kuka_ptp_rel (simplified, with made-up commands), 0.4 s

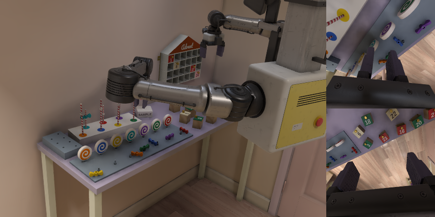R joints 113 20 -94 83 -69 96 -116, 544 -59 348, 0 0 -100, 0 -100 0, 94. L joints 106 66 -108 112 95 -84 -1, 469 360 176, 0 0 -100, -72 -70 0, 27. Torso joints 339. Base. Camera -728 986 764, 78 -48 -41, -50 -86 7

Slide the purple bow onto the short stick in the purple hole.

L: PTP_REL {A1 -4.33, A2 -4.33, A3 -1.84, A4 11.07, A5 -5.40, A6 5.28, A7 1.02}
